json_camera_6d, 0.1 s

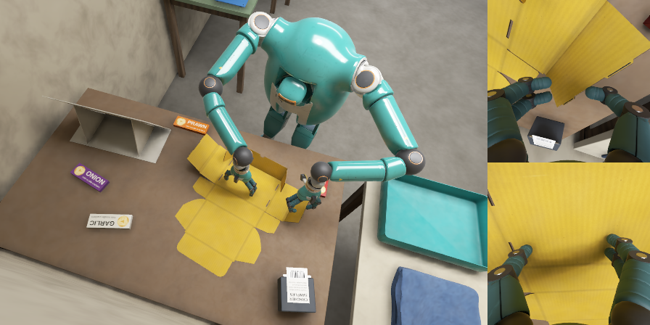R -18 97 1228, -6 50 86, 87 46 -20, 114, tips 0 -66 145, 12 65 147, -12 65 146. L 229 188 1143, -16 66 73, 97 -2 23, 45, tips 0 32 130, 12 -31 131, -12 -31 130. Base. Camera 1146, 5 -47 -88
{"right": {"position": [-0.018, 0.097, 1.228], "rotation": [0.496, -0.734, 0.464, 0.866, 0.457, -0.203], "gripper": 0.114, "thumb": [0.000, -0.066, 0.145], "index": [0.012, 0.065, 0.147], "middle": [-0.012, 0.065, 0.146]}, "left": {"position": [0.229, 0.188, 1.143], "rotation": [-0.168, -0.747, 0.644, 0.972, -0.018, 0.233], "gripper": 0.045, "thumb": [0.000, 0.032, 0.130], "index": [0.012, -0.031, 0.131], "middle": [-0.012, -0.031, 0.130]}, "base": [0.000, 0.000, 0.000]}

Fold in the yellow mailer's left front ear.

{"right": {"position": [-0.018, 0.102, 1.239], "rotation": [0.506, -0.729, 0.461, 0.860, 0.468, -0.204], "gripper": 0.098, "thumb": [0.000, -0.060, 0.148], "index": [0.012, 0.068, 0.147], "middle": [-0.012, 0.065, 0.146]}, "left": {"position": [0.213, 0.181, 1.149], "rotation": [-0.138, -0.694, 0.707, 0.990, -0.076, 0.119], "gripper": 0.042, "thumb": [0.000, 0.027, 0.131], "index": [0.012, -0.031, 0.131], "middle": [-0.012, -0.031, 0.130]}, "base": [0.000, 0.000, 0.000]}
